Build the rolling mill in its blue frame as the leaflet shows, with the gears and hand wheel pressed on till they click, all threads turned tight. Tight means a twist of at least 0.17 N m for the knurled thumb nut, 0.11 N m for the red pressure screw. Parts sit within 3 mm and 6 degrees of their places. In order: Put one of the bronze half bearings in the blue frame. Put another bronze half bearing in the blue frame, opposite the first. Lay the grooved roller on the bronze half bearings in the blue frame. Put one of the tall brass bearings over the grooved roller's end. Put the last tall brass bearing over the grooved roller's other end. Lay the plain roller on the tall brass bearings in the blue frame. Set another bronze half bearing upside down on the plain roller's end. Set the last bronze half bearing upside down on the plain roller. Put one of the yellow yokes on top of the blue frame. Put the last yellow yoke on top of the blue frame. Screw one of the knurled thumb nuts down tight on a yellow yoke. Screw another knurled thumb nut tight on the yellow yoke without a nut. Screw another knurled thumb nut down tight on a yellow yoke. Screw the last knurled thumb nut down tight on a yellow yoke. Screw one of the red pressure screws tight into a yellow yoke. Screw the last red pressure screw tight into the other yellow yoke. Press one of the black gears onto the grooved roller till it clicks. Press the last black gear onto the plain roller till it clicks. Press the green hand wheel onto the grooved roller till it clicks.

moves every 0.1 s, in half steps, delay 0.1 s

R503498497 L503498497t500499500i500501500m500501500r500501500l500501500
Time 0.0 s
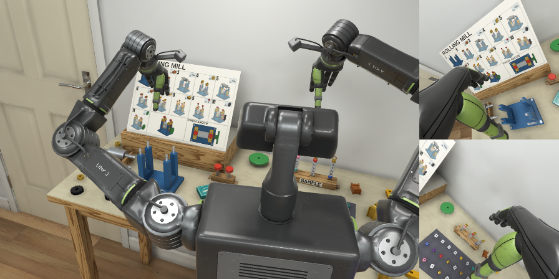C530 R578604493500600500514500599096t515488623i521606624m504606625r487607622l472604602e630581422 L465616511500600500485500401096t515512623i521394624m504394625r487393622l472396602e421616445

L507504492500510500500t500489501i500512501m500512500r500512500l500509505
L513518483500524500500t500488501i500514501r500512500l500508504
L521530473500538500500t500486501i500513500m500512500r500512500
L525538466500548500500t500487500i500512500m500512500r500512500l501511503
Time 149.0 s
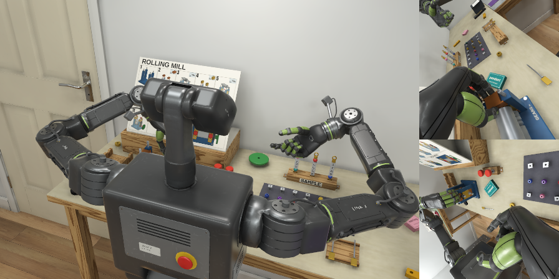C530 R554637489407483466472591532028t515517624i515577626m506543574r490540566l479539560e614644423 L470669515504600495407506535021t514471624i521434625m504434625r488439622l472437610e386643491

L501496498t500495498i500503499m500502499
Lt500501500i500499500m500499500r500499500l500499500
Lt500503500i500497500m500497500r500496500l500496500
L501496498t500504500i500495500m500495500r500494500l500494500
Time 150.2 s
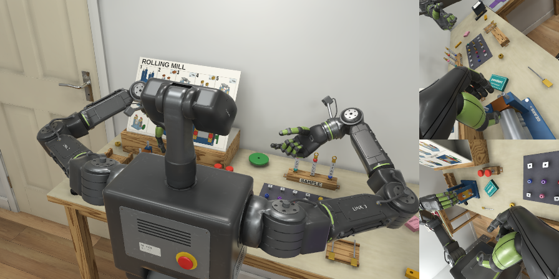C530 R554637489407483466472591532028t515517624i515577626m506543574r490540566l479539560e614644423 L470664515504600495407506535036t515479624i521428625m504427625r488427622l473425609e387642492

L499458498e510482509
L499472498e507486506
Le500494500
hold
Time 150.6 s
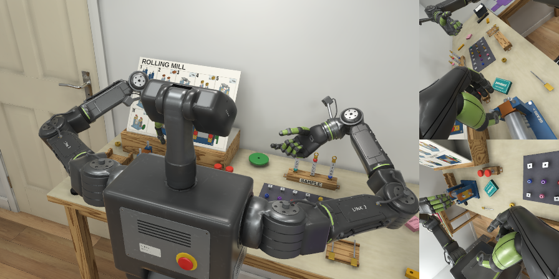C530 R554637489407483466472591532028t515517624i515577626m506543574r490540566l479539560e614644423 L470656515504600495407506535036t515479624i521428625m504427625r488427622l473425609e388639493

hold
hold
Rt500497501i500504501m500500504
Rt500488501i503514501m499505522 L501498498
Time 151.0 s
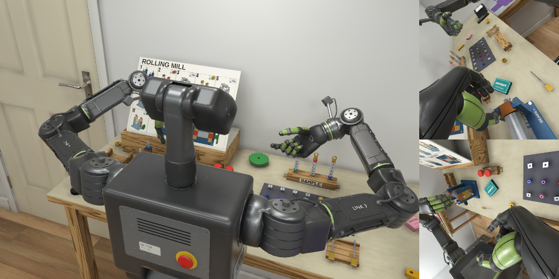C530 R554637489407483466472591532028t515517624i515577626m506543574r490540566l479539560e614643423 L470656515504600495407506535036t515479624i521428625m504427625r488427622l473425609e388638493

Rt500478500i505522500m498528543
Rt500476498i507521499m499552543
Rt500482498i506515498m500555526
Rm502534506
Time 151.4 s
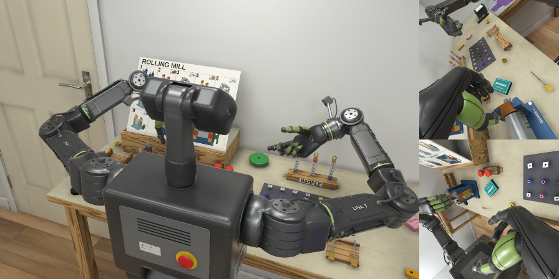C530 R554637489407483466472591532072t515497625i520599626m504569618r490540566l479539560e614643423 L471656515504600495407506535036t515479624i521428625m504427625r488427622l473425609e388638493

Rm502516500
hold
hold
R525504499499504489500t500514501i500491500m500489500
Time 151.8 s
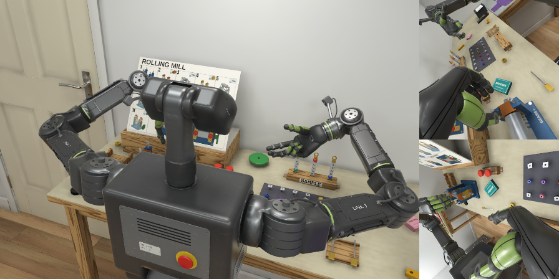C530 R554637489407483466472591532096t515488623i524604625m506605625r490540566l479539560e614643423 L471656515504600495407506535036t515479624i521428625m504427625r488427622l473425609e388638493

R552512501497508476500t500516501i500489500
R576520504496514465500t500514501i500489500m500489500
R588526506496516459500t500512500i500489500m500488500
R596528506495516455500t500514500i500488500m500488500
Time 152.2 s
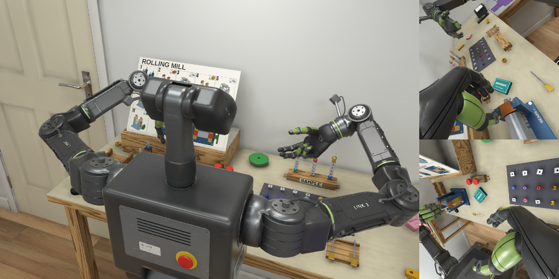C530 R564641490404497472488594531076t515503624i524593625m506594625r490540566l479539560e615640421 L471656515504600495407506535036t515479624i521428625m504427625r488427622l473425609e388638493

R600530507494518450500t500513500i500489500m500488500
R602532508492518450500t500510500i500489500m500488500
R600532507492518450500t500500499i500499500m500499500
R600532509494518450500t500507499i500496499m500496499r500500498l500500499
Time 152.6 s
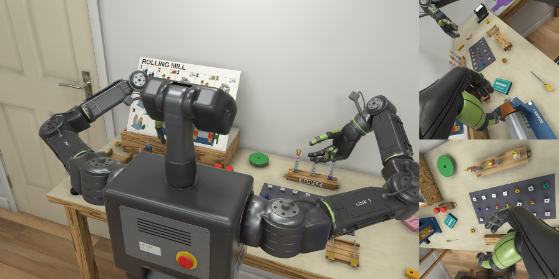C530 R585649493406529484525593527046t515518625i524578626m506579626r490540566l479539560e615634421 L471656515504600495407506535036t515479624i521428625m504427625r488427622l473425609e388638493

R600532509495518448500t500499500i500498500r499500500l500500499
R598534508495518448500t500507499i500494499m500493499r500500499
R598534508495518448500t500500501i500497500m500496500r500500501l500500501e496480507
R598534508495518448500t500505500i500498500m500498500l501500500e495482509
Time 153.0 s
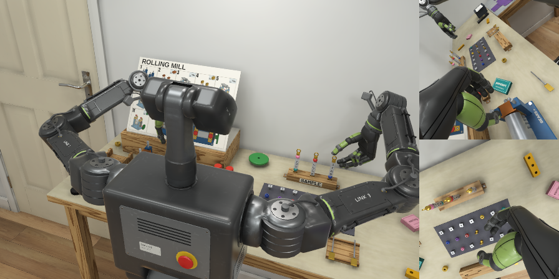C530 R607657496421561494559579517039t515521624i524574625m506575625r490540565l479539559e615630422 L471656515504600495407506535036t515479624i521428625m504427625r488427622l473425609e388638493

R597534510495518448500t500498501i500501501m500501501l500500501e493488515
R595536512495520448500i500500501m500500501
R595536512495520448500
R595536512495518448500t500499500i500499500
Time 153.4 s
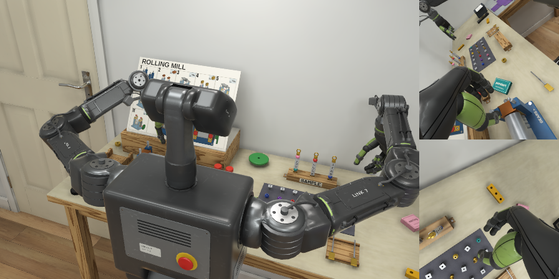C530 R630666499448585501585552504037t515522625i524573626m506573625r490540566l479539560e614627424 L471656515504600495407506535036t515479624i521428625m504427625r488427622l473425609e389639493

R595538512492518450500
R590538512494518450500
R582536512495516455500
R562540508496510465500
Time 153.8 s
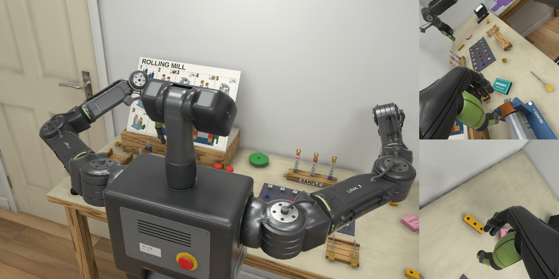C530 R651675502481598501598519490037t515521625i524572626m506573626r490540566l478539560e611629430 L471656515504600495407506535036t515479624i521428625m504427625r488427622l473425609e389639493

R540546506497506476500
R518548503500504487500
R504542501
R498526499
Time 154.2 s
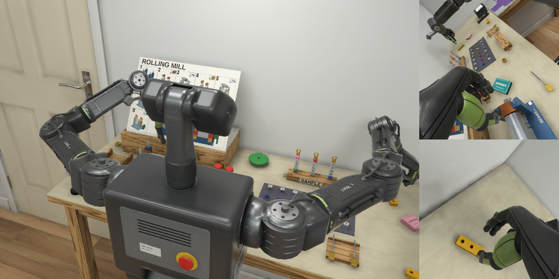C530 R662684503499600500599501483037t515521625i524572626m506573626r490540566l478539560e608634435 L471656515504600495407506535036t515479624i521428625m504427625r488427622l473425609e389639493

hold
hold
hold
R496516499501500498500e499500502
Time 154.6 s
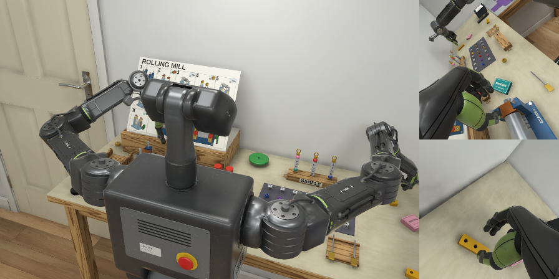C530 R662688503500600500599500483037t515521625i524572626m506573626r490540566l478539560e608636435 L471656515504600495407506535036t515479624i521428625m504427625r488427622l473425609e389639493

R494536498
R494542498
R496538499
R499528498
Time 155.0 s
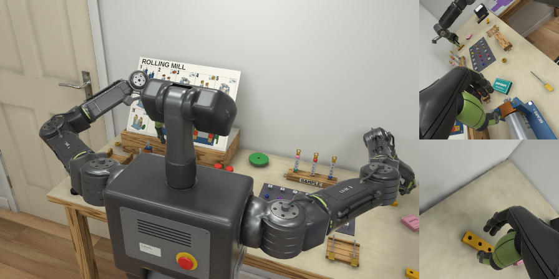C530 R661694503500600500599500483037t515521625i524572626m506573626r490540566l478539560e608638435 L471656515504600495407506535036t515479624i521428625m504427625r488427622l473425609e389639493

R499520498
R499512498
R497508497
R499504498
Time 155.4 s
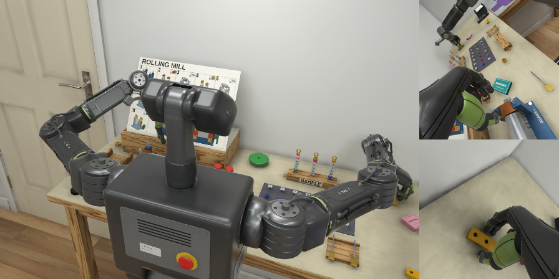C530 R661700504500600500599500483037t515521625i524572626m506573626r490540566l478539560e608640436 L471656515504600495407506535036t515479624i521428625m504427625r488427622l473425609e389639493

hold
hold
Rt500506500i500493500m500493500
Rt500503499i500497499m500498499
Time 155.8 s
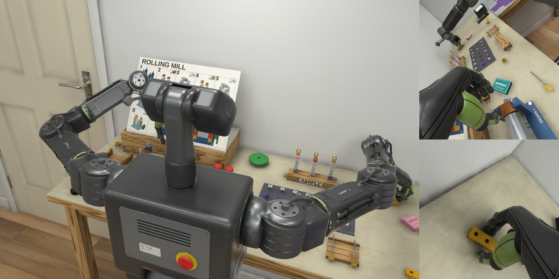C530 R661700503500600500599500483037t515521625i524572626m506573626r490540566l478539560e608641436 L471656515504600495407506535036t515479624i521428625m504427625r488427622l473425609e389639493

Rt501513497i499493498m500494498r500501498l501500498
Rt502523494i499490497m500490496r500500497l501500497
Rt502528491i499487496m499487495r500500497
Rt502522493i499488497m499490497r500500497l501500497
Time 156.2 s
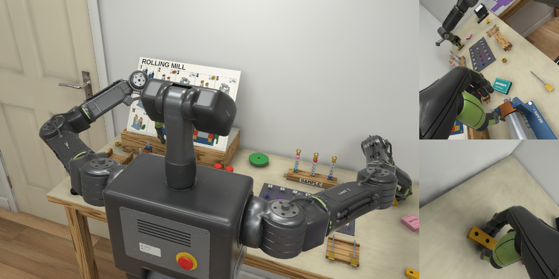C530 R661700503500600500599500483020t516530623i523566624m506566624r490540564l479539558e608641436 L471656515504600495407506535036t515479624i521428625m504427625r488427622l473425609e389639493

Rt502522492i499488497m499489497r500500497
Rt502522492i498487497r500500497l501500498
Rt502523491i498487496r500500497l500500498
Rm500489495l500500498
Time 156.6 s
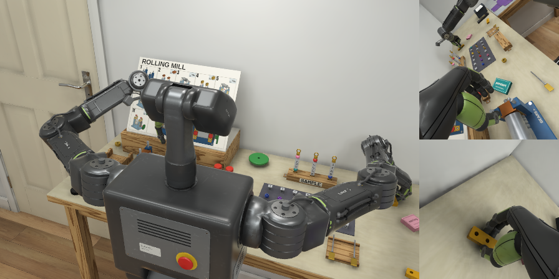C530 R661700503500600500599500483019t515531623i524565625m506565624r490540561l479539555e608641436 L471656515504600495407506535036t515479624i521428625m504427625r488427622l473425609e389639493

Rr500501497l500500498
hold
hold
Rm499489496r499501499l500501499
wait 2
R501482498r500502499l500501499 L480494513500486500500
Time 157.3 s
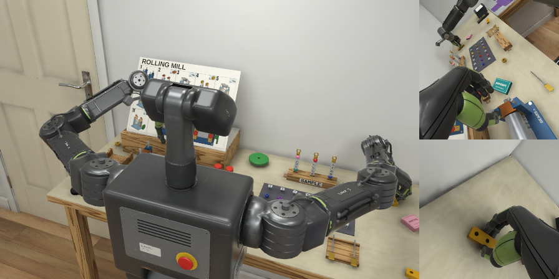C530 R661700503500600500599500483018t515531623i523565625m506565624r490541557l479540552e608641436 L471656515504600495407506535036t515479624i521428625m504427625r488427622l473425609e389639493

R498462499 L460492530501470502500
R488440498500496500500 L441488545503458503500
R473428500500490500500 L431486550503452503500
R454420501500480500500 L425484555501446504500
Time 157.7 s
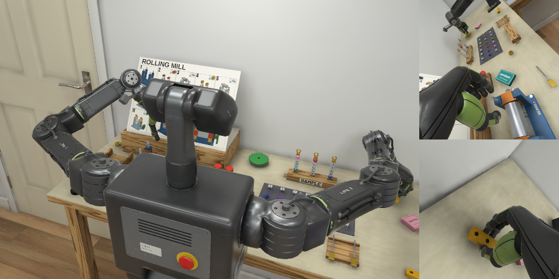C530 R661694504500600500599500484018t515531623i523565625m506565625r490543556l478541551e609638435 L464655521504600497402504517036t515479624i521428625m504427625r488427622l473425609e384638489

R432420503500470500500e521458458 L426484557501444504500e469486470
R422420504500466500500 L435486551503452505500e476488474
R419420505500464500500 L443488544503458503500e484492478
R419420507499464502500 L453490538503464503500e488496484
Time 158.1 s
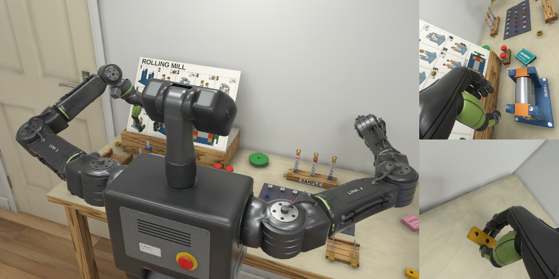C530 R648677504501600500600499503018t515531623i523565625m506565625r490543556l478541551e613630426 L448652533502600498402501479036t515479624i521428625m504427625r488427622l473425609e377635482

R417420506499464502500 L459492532501470502500e494494492
R413422505499462502500 L476494518501482502500
R411428505499460502500 L492496506
R407440505499458502500 L501498498
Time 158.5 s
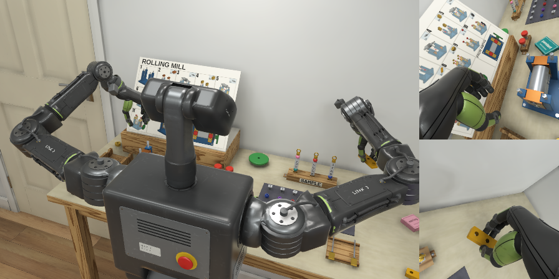C530 R630661505501600500595499530018t515531623i523565625m506565625r490543556l478541551e614623421 L440650540501600499409500458036t515479624i521428625m504427625r488427622l473425609e375634479

R400452506499454502500
R394466506502452501500
R389478507502450501500e497492503
R388488506499450502500e495492509
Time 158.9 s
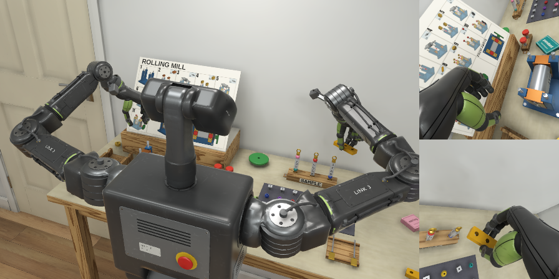C530 R609651506501600501580499560018t515531623i523565625m506565625r490543556l478541551e614620420 L440650540500600500409500458036t515479624i521428625m504427625r488427622l473425609e375634479

R388494506499450502500e493494515
R389496507499450502500e489492522
R389498507500450500500
R388496506500450500500
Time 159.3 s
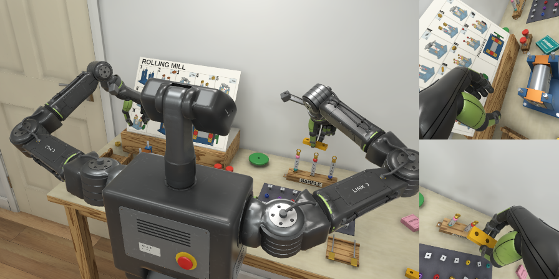C530 R585650508500600500553500585018t515531623i523565625m506565625r490543556l478541551e613619423 L440651540500600500409500458036t515479624i521428625m504427625r488427622l473425609e375635479

R388498506499450502500
R389496507501452502500
R390498505501452502500e475494543
R388498504500450500500e472492544
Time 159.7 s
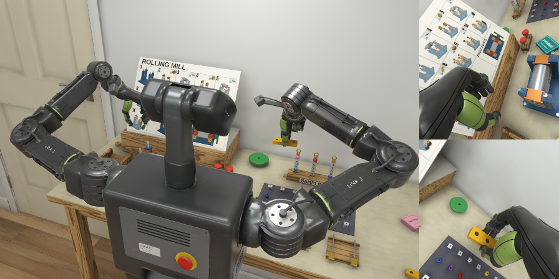C530 R561650509500600500519500598018t515531623i523565625m506565625r490543556l478541551e609618430 L440651540500600500409500458036t515479624i521428625m504427625r488427622l473425609e375635479

R390496505500450500500e469498549
R389496507499450502500e466504552
R389496507501450502500e459502554
R390498505502450501500e455502553
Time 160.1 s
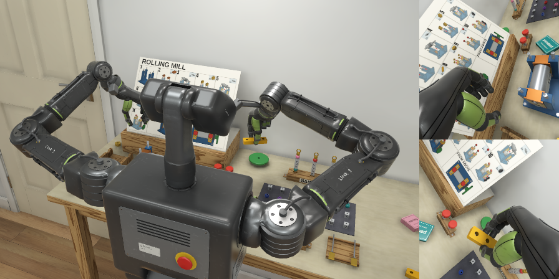C530 R536650510500600500481500598018t515531623i523565625m506565625r490543556l478541551e602617441 L440650540500600500409500458036t515479624i521428625m504427625r488427622l473425609e375635479

R390498505502450501500e448504555
R390498505499450502500e441506557
R390496505499452502500
R388498504500452500500
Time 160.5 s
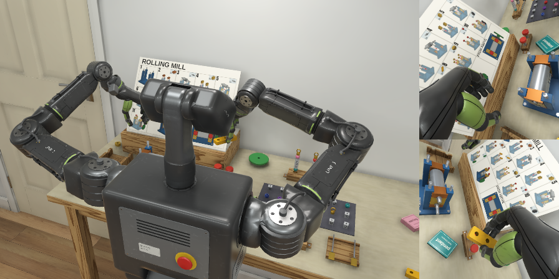C530 R512650511500600500446500584018t515531623i523565625m506565625r490543556l478541551e590618453 L440651540500600500409500458036t515479624i521428625m504427625r488427622l473425609e375635480

R390498505502450501500
R390496505501450502500
R394498504501452502500 L501496496
R403498502502456501500e410504536
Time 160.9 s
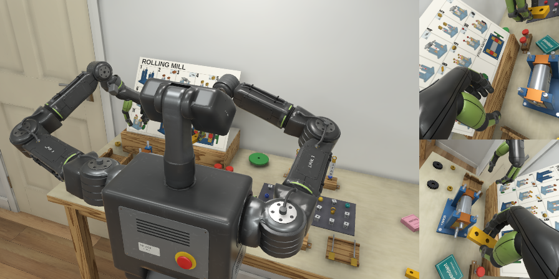C530 R488650513500600500420500559018t515531623i523565625m506565625r490543556l478541551e573621464 L440651540500600500409500458036t515479624i521428625m504427625r488427622l473425609e375634479

R418504503500462500500e420486522
R446516500502476501500e448486512
R475528499502488501500e478492504
R494532498e496494499
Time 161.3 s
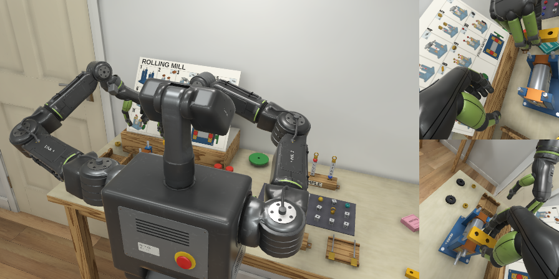C530 R470652514500600500407500536018t515531623i523565625m506565625r490543556l478541551e558620469 L440651540500600500409500458036t515479624i521428625m504427625r488427622l473425609e375634479

R501526498e499490498
R503514497e498492499
R501502496
hold
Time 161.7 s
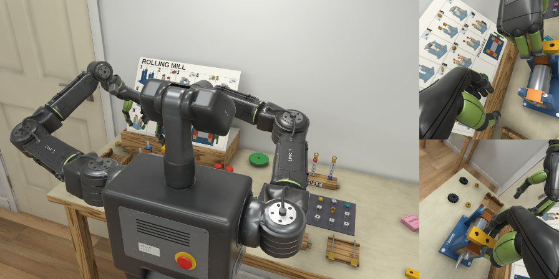C530 R469658514500600500406500534018t515531623i523565625m506565625r490543556l478541551e558618469 L440650540500600500409500458036t515479624i521428625m504427625r488427622l473425609e375635480

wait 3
R503496497 L503498497
hold
R503496497
R503496497
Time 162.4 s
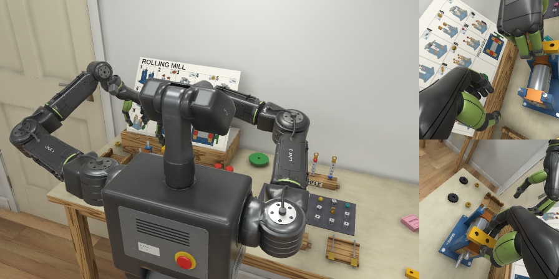C530 R469658514499600500406499534018t515531623i523565625m506565625r490543556l478541551e558618469 L440651540500600500409500458036t515479624i521428625m504427625r488427622l473425609e375634480

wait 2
R501498496502498501500
R501502496
R503506497
R502508499
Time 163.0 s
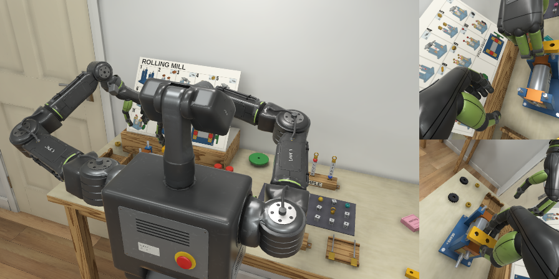C530 R469658514499600501406499533018t515531623i523565625m506565625r490543556l478541551e558618469 L440651540500600500409500458036t515479624i521428625m504427625r488427622l473425609e375634480

R501508498
R501508496
R501508496
R501508496501500502500
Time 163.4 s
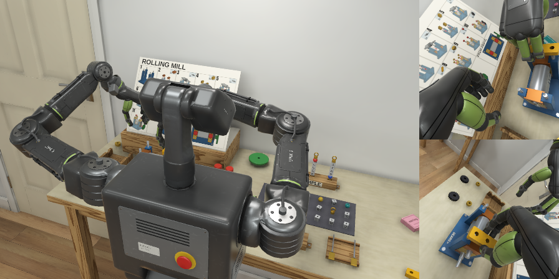C530 R470660514499600501406499533018t515531623i523565625m506565625r490543556l478541551e559620469 L440651540500600500409500458036t515479624i521428625m504427625r488427622l473425609e375634480

R501508496
R502508499
R502508499
R501506496
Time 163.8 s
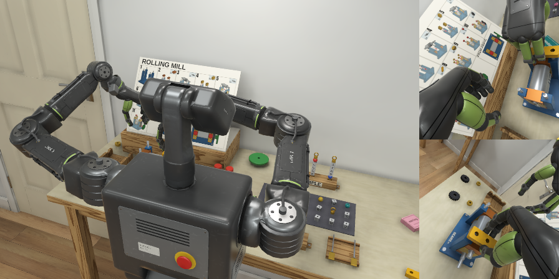C530 R470663514498600501406498533018t515531623i523565625m506565625r490543556l478541551e559621469 L440651540500600500409500458036t515479624i521428625m504427625r488427622l473425609e375634480

R501506496
R501508496
R501508498
R501508498
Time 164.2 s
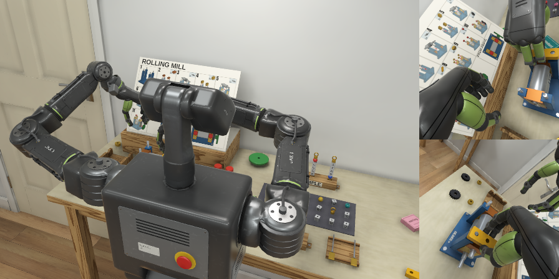C530 R469665514498600501406498533018t515531623i523565625m506565625r490543556l478541551e559623469 L440651540500600500409500458036t515479624i521428625m504427625r488427622l473425609e375634480

R501508496
R501506496
R501504496
hold
